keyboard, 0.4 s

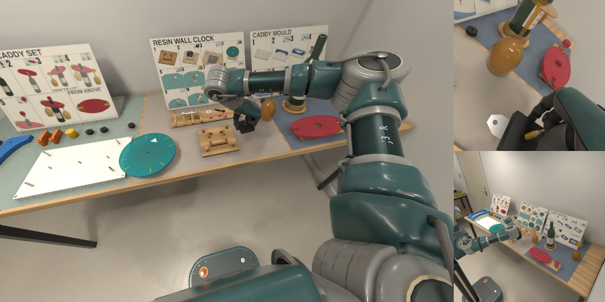R 75 411 437, 2 100 0, 95 -2 30, 34, tips 15 12 124, 15 78 125, 6 45 63, -10 43 56, -22 42 51. Base. Head -14 53. Camera 491, 0 80 60, 100 0 0

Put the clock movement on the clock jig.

> a88 f6 s8 e2 x15
